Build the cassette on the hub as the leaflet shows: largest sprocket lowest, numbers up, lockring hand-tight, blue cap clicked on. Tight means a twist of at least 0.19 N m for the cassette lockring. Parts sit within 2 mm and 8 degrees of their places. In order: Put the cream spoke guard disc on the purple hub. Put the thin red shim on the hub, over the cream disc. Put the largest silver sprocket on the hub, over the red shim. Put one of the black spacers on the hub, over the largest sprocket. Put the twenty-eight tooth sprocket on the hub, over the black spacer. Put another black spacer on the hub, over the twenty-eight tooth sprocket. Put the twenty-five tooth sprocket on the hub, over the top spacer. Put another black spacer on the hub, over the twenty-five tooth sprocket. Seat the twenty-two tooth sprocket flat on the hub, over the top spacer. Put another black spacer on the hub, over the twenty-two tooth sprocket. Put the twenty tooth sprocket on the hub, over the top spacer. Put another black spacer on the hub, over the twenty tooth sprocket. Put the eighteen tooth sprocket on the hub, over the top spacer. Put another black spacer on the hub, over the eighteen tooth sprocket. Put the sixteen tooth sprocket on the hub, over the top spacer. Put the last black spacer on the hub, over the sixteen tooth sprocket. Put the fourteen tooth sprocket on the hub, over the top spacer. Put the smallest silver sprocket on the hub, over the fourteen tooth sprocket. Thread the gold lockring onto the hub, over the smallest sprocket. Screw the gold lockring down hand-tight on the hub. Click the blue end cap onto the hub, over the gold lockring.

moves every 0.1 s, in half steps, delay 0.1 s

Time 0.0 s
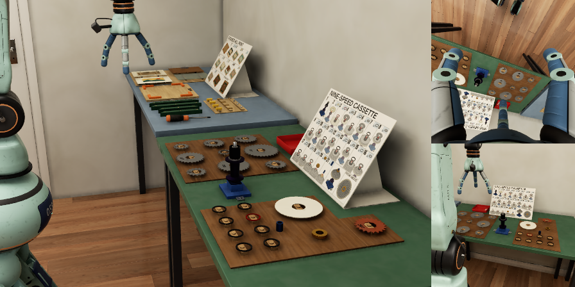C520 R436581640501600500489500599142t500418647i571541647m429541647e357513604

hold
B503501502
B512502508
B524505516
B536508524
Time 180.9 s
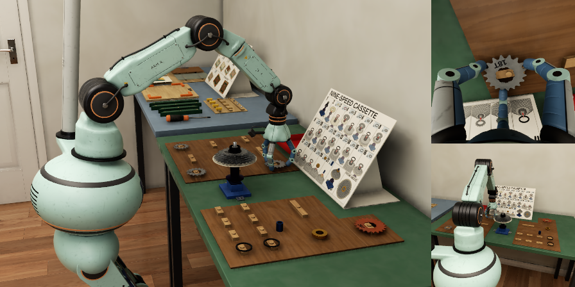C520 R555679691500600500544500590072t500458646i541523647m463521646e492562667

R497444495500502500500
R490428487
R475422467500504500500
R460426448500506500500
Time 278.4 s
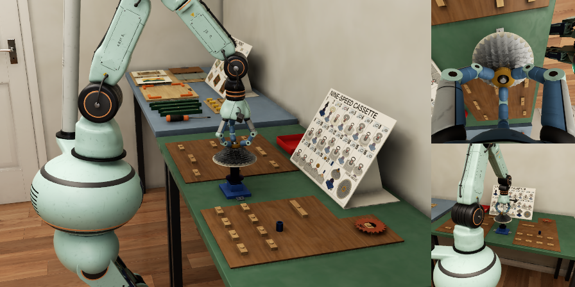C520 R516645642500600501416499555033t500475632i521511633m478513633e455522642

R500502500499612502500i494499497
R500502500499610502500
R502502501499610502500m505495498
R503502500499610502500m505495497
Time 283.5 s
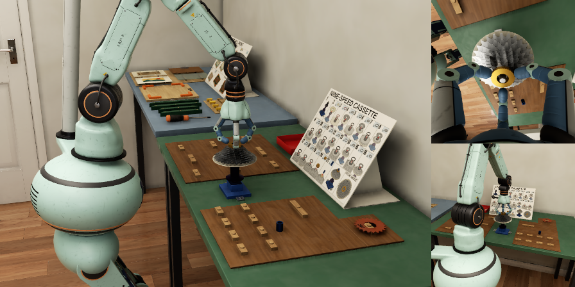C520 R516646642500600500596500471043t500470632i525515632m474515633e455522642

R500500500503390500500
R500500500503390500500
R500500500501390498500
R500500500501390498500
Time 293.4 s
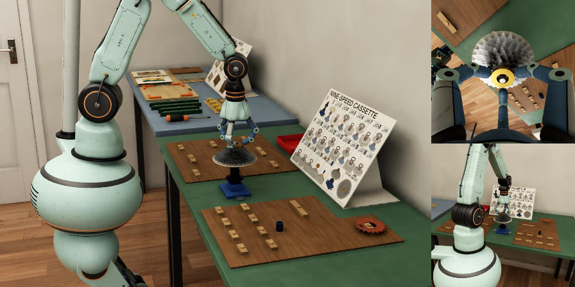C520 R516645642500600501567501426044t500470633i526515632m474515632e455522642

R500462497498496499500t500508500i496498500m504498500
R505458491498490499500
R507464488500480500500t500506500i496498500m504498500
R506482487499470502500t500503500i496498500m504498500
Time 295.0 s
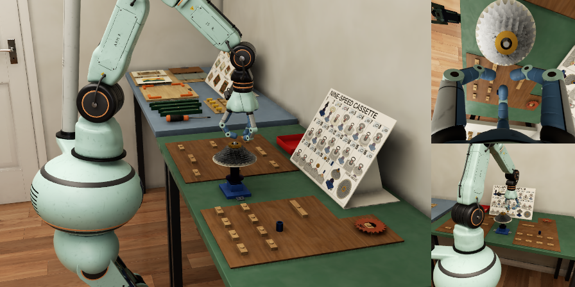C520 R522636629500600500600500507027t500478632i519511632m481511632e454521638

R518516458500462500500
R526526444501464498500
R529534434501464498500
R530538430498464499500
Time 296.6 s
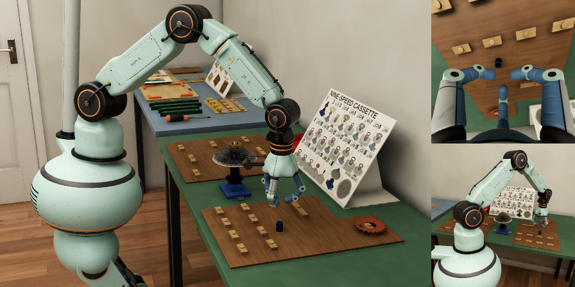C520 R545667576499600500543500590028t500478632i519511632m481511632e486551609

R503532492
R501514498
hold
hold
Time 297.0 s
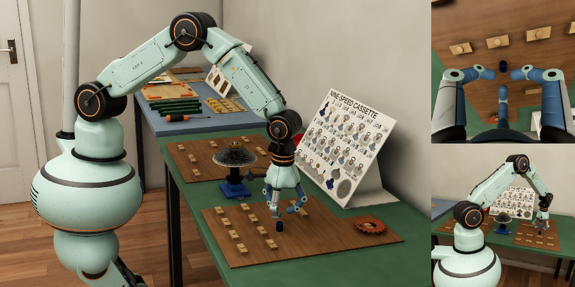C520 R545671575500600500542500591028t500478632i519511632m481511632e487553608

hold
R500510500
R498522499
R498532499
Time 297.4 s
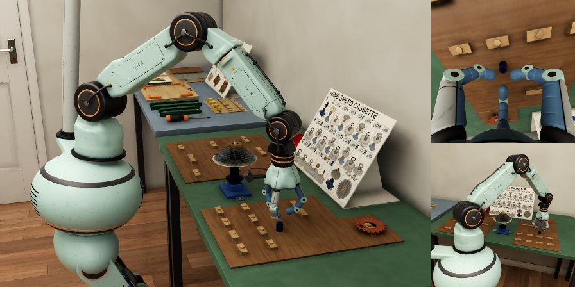C520 R545673575500600500542500591028t500478632i519511632m481511632e488554608

R498536499
R500532500
R500524500
R499514502
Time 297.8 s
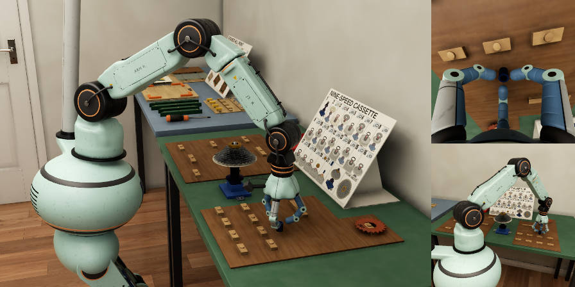C520 R545680575500600500542500591028t500478632i519511632m481511632e490558607

R500506500
hold
Rt500505500i496498500m504497500
hold
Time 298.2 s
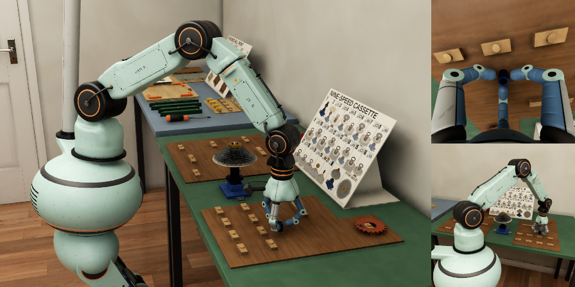C520 R545681575500600500542500591027t500479632i518511632m481511633e491559607

Rt500505500i496498500
Rt500504500i496497500m504498500
Rt500503500i496497500m504498500
Rt500503500i496497500m504498500
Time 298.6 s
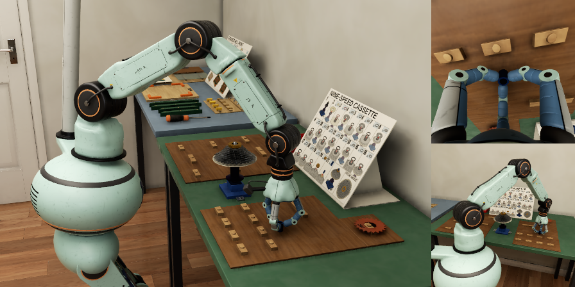C520 R545681575500600500542500591016t500484633i514508633m486508633e491559607

Rt500500499i498499499m502499499
Rt500502498i496498497m504498497
Rt500504496i493496494m507496494
R500500500
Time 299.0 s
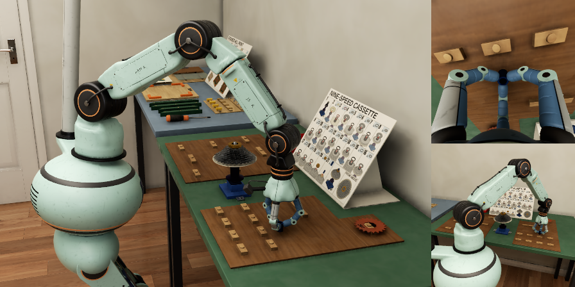C520 R545681575500600500542500591015t500484632i513507632m487507632e491559607

hold
Rt500504498i494497496m506497496
hold
hold
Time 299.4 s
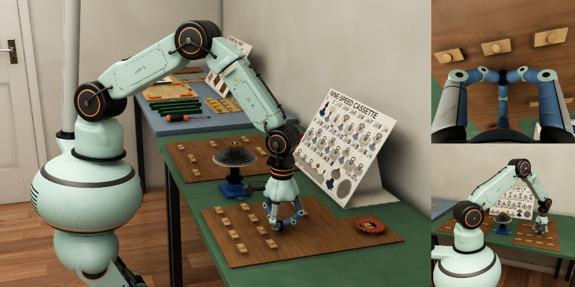C520 R545681575500600500542500591014t500485631i513507632m487507632e491559607

R500484500
R500466500
R498446506
R493430515
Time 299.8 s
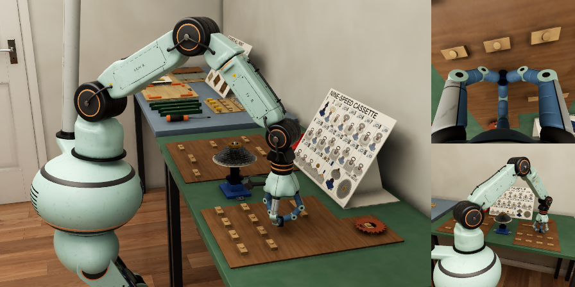C520 R545674575500600500542500591014t500485632i513507632m487507632e488554608

R482430542
R470436570
R464442584m505496497
R463444585
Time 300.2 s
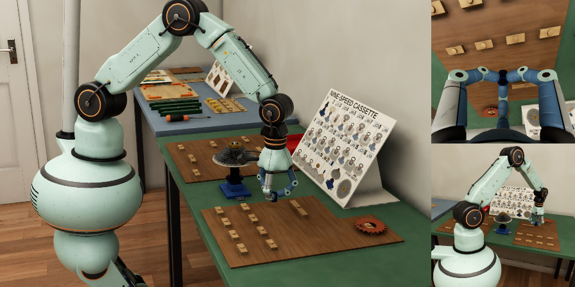C520 R539660588501600499542500591014t500485632i513507632m487507632e480541618

R463444585502498501500
R463446585
R462446587
R463446585
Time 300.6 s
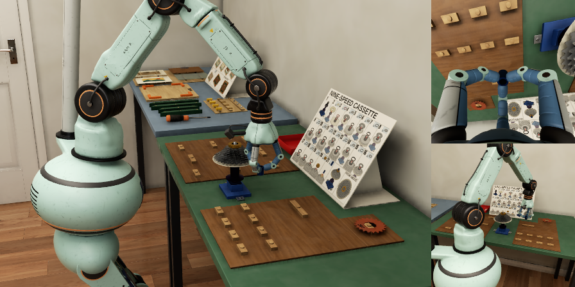C520 R531648607501600499542500591014t500485632i513507632m487507632e468530629

R463444585
R463446588
R462456590
R461468591
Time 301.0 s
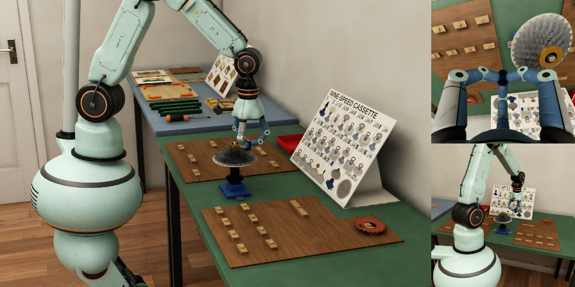C520 R523637626501600499542500591014t500485632i513507632m487507632e455522637

R464484584
R469500572
R480518548
R491526524
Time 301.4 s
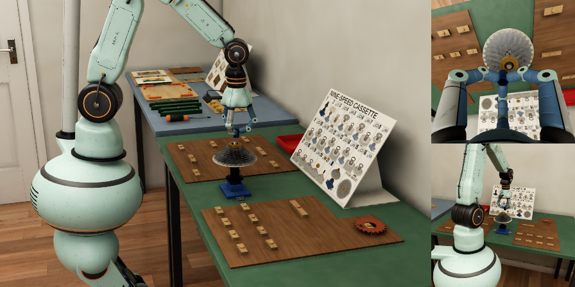C520 R516636641501600499542500591014t500485632i513507632m487507632e449519642

R498520509
hold
hold
hold
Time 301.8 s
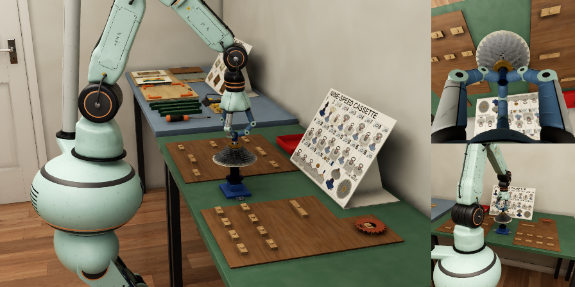C520 R516639642500600500542500591014t500485632i513507632m487507632e450520642

R500506500499500502500t500508495i489494492m511493492
R500514500t500513492i483491487m517490486
R499518502500500503500t500514491i482490485m518489485
R499518502t500510493i486492489m514491489
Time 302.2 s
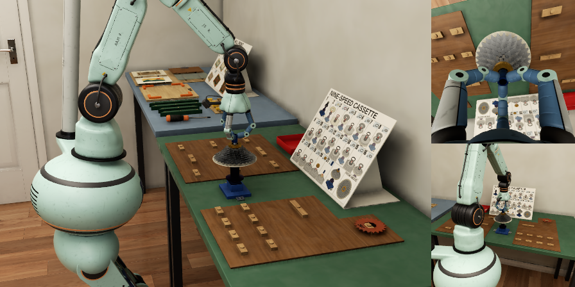C520 R516641643499600500542501591013t500485631i513507632m487507632e452521642

R500518500t500510494
R500518500t500511493i484491488m515490488
R500516500i485492488m514491488
R497514500t500509495i487493491m512492491
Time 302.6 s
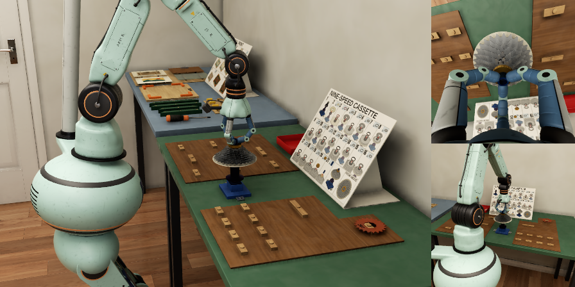C520 R516644642499600500542501591013t500485631i513507631m487507631e454522642

R497514500t500510493i485492489m514491489
Rt500512493i483491488m516489488
Rt500513491i481490485m519490485
hold
Rt500512492i483491487m517491487
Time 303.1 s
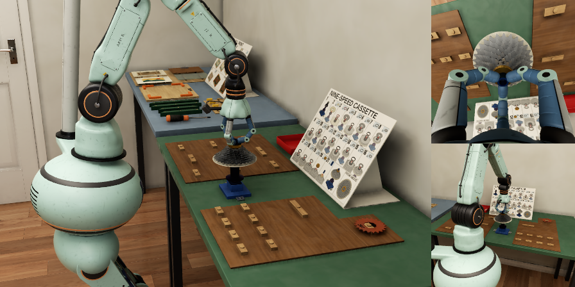C520 R516644642499600500542500591013t500485631i513507631m487507631e455522642

R499506502t500510494i485492490m515492490
R499502502t500509495i487493492m513493492
R499496502t500508496i488494493m511494493
R499494502t500507496i489495493m510494493
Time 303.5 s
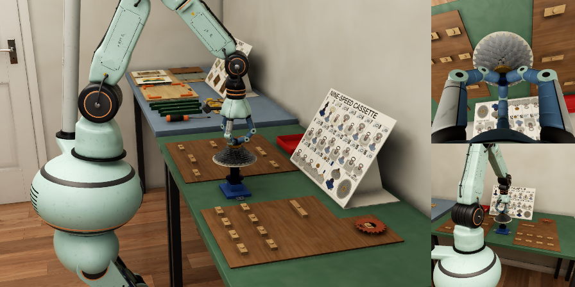C520 R516644643499600500542500591013t500485631i513507631m487507631e454522642

R499494502t500506496i490495493m510495493
Rm509495493
Rt500506496i491496494m509495494
hold
Rt500504498i494497496m507496496
R500498500t500501499i498499499m502499499
R500500500t500499500i501500500m499500500
Rt500497500i503502500m497502500
R498498499t500500499i500500499m499500500
R500486500t500498500i501501500m498501500
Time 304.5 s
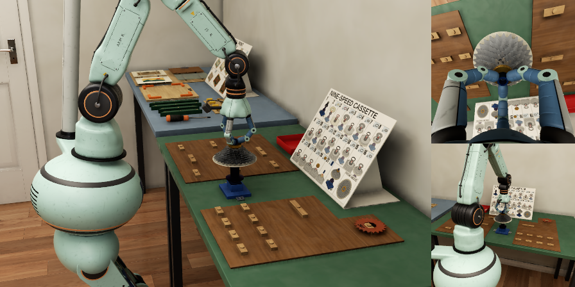C520 R516644643499600500542501591018t500483632i515507632m485508632e454522642

R500468500t500491500i507505500m493504500
R497446500t500484504i518511508m482511507
R493428499t500481508
R474420497t500487507m488507506
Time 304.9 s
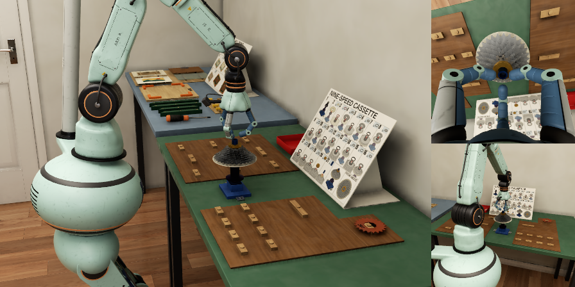C520 R515635643499600500542501591040t500472634i524514636m476514636e446519642

R455422495500500500500
R438436494m498501501
R435452495500500500500t500499501
R448468495i501501500
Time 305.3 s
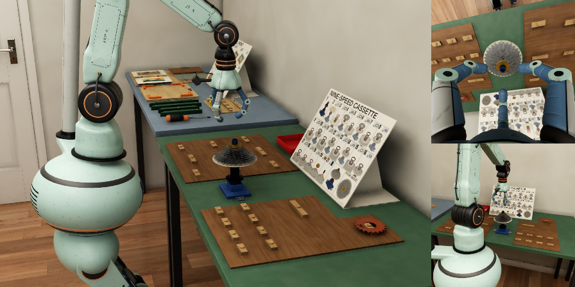C520 R507621642500600500542500591059t500462640i532518640m468519639e432515641

R465480496500500500500
R481490498
hold
hold
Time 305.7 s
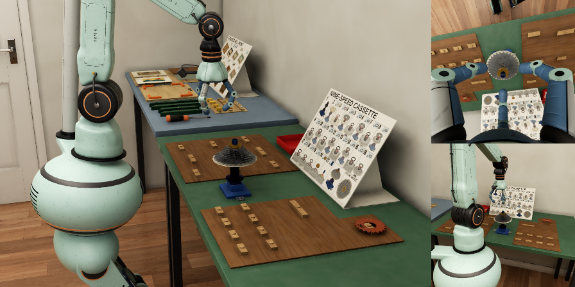C520 R498616641500600500542500591060t500462640i533519640m467519640e421513641

hold
hold
hold
hold
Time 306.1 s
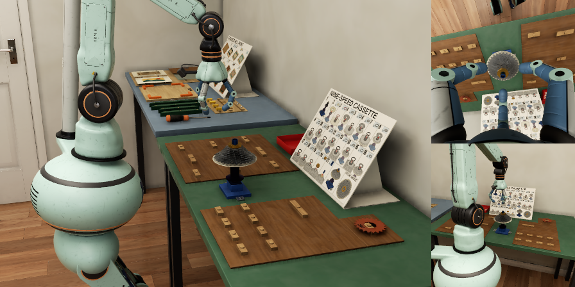C520 R498616641500600500542500591060t500462640i533519640m467519640e422513641

hold
hold
hold
hold
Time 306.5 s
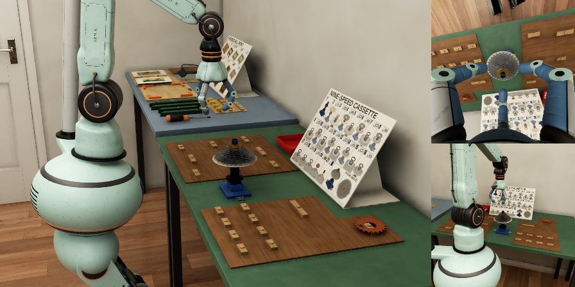C520 R498616641500600500542500591060t500462640i533519640m467519640e422513641

hold
hold
hold
hold
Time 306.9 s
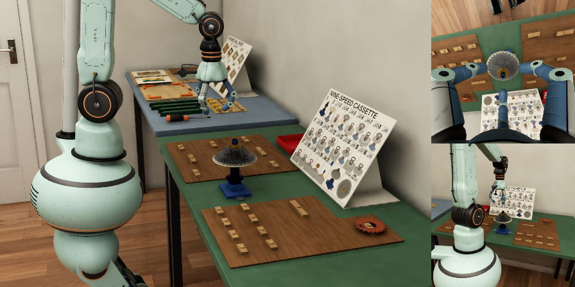C520 R498616641500600500542500591060t500462640i533519640m467519640e422513641

done
